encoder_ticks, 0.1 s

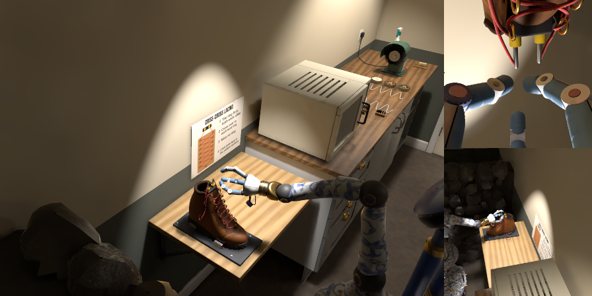R joints 45 10 41 113 -31 -32 -38, 682 -3 1077, 98 20 -1, -16 83 54, 30, tips 0 -14 146, 12 7 146, -35 20 147. Torso joints 326. Base. Camera 128 1117 2038, 38 -75 -54, -88 -48 5
2565,2165,2519,3332,1697,1688,1620,30,0,-14,146,12,7,146,-35,20,147,326,0,0,2048

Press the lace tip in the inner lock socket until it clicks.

2561,2144,2535,3313,1761,1750,1718,30,0,-14,146,12,7,146,-35,20,147,326,0,0,2048
